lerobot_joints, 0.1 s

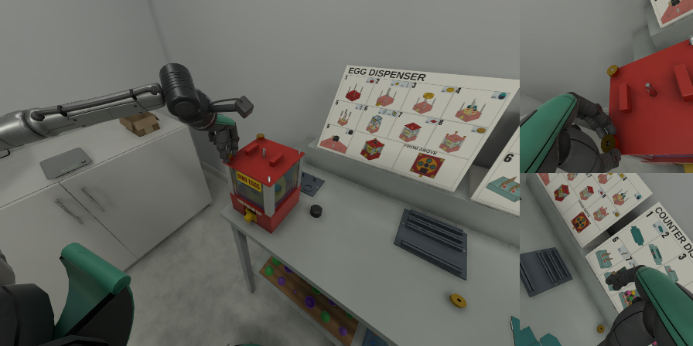R joints 140 94 -112 104 96 -74 -4, 460 -441 1085, -1 1 -100, 96 26 -1, 96, tips 15 -12 123, 24 106 124, 6 106 126, -10 41 66, -22 39 60. L joints 123 81 -107 128 67 -76 59, 467 297 1026, -1 3 -100, -98 -18 0, 19, tips 16 -30 124, 24 -62 125, 6 -65 125, -10 -40 65, -21 -39 58. Torso joints 248. Base. Head 25 34. Camera 134 36 1310, 68 35 -65, 42 -91 -5
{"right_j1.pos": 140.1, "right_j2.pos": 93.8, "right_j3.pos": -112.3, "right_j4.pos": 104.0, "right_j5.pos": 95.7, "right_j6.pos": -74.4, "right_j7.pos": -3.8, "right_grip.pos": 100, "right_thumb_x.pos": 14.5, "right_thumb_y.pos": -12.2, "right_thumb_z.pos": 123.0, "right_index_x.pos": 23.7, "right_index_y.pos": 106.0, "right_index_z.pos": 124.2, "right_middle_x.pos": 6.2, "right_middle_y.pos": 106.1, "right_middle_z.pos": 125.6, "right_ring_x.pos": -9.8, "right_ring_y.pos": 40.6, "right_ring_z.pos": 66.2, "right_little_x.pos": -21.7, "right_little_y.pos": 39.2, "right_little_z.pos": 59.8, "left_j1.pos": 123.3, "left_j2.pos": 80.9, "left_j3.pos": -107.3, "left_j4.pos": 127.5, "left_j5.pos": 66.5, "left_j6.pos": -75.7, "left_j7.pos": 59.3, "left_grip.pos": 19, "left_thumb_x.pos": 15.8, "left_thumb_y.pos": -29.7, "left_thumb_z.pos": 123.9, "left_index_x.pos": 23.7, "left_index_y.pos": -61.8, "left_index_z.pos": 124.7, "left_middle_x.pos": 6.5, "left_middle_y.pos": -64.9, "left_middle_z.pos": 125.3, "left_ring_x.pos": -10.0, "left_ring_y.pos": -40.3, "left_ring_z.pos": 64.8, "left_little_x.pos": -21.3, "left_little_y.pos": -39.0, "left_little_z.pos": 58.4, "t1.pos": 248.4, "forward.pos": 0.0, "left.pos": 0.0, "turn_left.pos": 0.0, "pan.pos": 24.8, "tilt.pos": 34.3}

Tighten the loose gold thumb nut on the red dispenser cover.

{"right_j1.pos": 140.0, "right_j2.pos": 93.7, "right_j3.pos": -112.3, "right_j4.pos": 103.8, "right_j5.pos": 95.7, "right_j6.pos": -74.3, "right_j7.pos": -3.8, "right_grip.pos": 100, "right_thumb_x.pos": 14.6, "right_thumb_y.pos": -12.3, "right_thumb_z.pos": 123.2, "right_index_x.pos": 24.0, "right_index_y.pos": 106.4, "right_index_z.pos": 123.8, "right_middle_x.pos": 6.2, "right_middle_y.pos": 106.3, "right_middle_z.pos": 125.6, "right_ring_x.pos": -9.9, "right_ring_y.pos": 40.7, "right_ring_z.pos": 65.5, "right_little_x.pos": -21.5, "right_little_y.pos": 39.2, "right_little_z.pos": 59.9, "left_j1.pos": 121.4, "left_j2.pos": 85.6, "left_j3.pos": -105.2, "left_j4.pos": 122.9, "left_j5.pos": 81.5, "left_j6.pos": -63.5, "left_j7.pos": 23.7, "left_grip.pos": 3, "left_thumb_x.pos": 16.3, "left_thumb_y.pos": -40.7, "left_thumb_z.pos": 121.1, "left_index_x.pos": 23.1, "left_index_y.pos": -56.9, "left_index_z.pos": 123.2, "left_middle_x.pos": 5.7, "left_middle_y.pos": -58.1, "left_middle_z.pos": 122.9, "left_ring_x.pos": -10.0, "left_ring_y.pos": -40.3, "left_ring_z.pos": 61.9, "left_little_x.pos": -20.2, "left_little_y.pos": -38.9, "left_little_z.pos": 56.4, "t1.pos": 248.4, "forward.pos": 0.0, "left.pos": 0.0, "turn_left.pos": 0.0, "pan.pos": 24.7, "tilt.pos": 34.3}
